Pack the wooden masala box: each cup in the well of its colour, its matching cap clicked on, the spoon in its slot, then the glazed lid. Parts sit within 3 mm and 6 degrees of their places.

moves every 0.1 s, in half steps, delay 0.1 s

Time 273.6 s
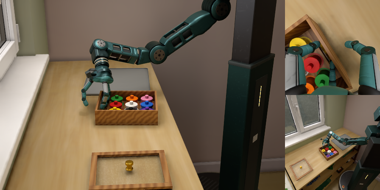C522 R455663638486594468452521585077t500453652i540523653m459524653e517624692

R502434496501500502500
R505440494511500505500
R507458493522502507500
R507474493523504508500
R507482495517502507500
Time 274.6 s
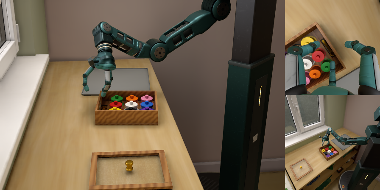C522 R457649637479596483452505588078t500453652i540523653m459524653e516620686

R500500500
B500500497
B500500489
B500500477
R500500503 B500500464
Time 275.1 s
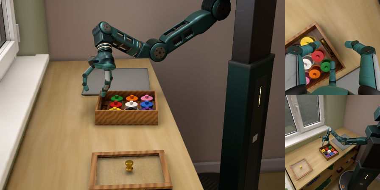C522 R455649640479596484454505589078t500453652i540523653m459524653e516620688

B500500453
B500500443
R500500503500502500500 B500500435
B500500428
B500500424
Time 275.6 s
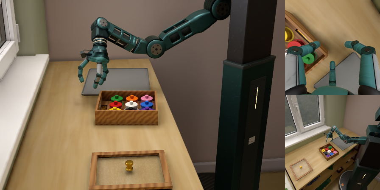C522 R446649670476596488473505596078t500453652i540523653m459524653e515620707

R501498502 B500500421
B500500421
B500500422
B500500425
B500500430
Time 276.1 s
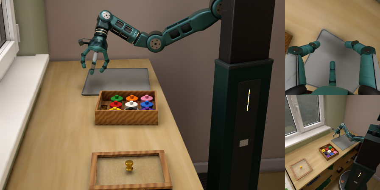C522 R444649716474596496502505600078t500453652i540523653m459524653e520620731

B500500437
B500500446
B500500456
R499500498 B500500468
B500500480
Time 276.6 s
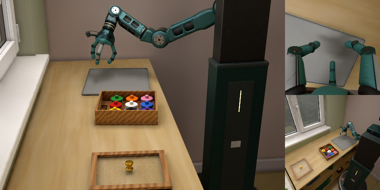C522 R450648747473596501522505597078t500453652i540523653m459524653e527620745

R499500496 B500500491
R499500496500498500500 B496500498
B490500501
B482500501
B475500500
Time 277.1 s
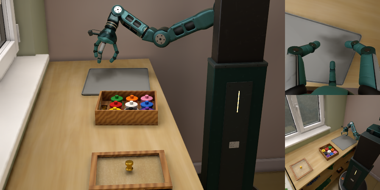C522 R451649748473596501524505597078t500453652i540523653m459524653e528620743

B467500500
B461500500
B455500500
B449500500
B443500499
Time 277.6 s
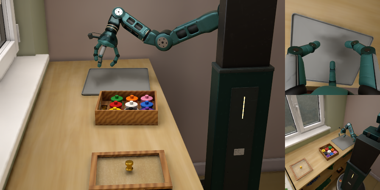C522 R453649728473596501524505597078t500453652i540523653m459524653e530620721

B439500499
B435500499
B432500500
B430500500
B428500500
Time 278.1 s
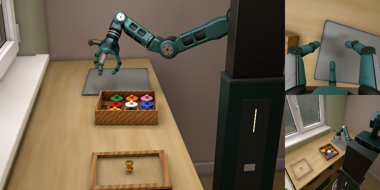C522 R457649695473596501524505597078t500453652i540523653m459524653e534620687

B426500499
B426500499
B427500499
B428500500
B430500500
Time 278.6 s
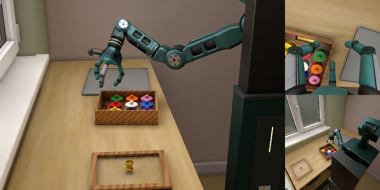C522 R462649656473596502524505597078t500453652i540523653m459524653e539620648

B433500500
B437500499
B441500499
B446500500
B450500500
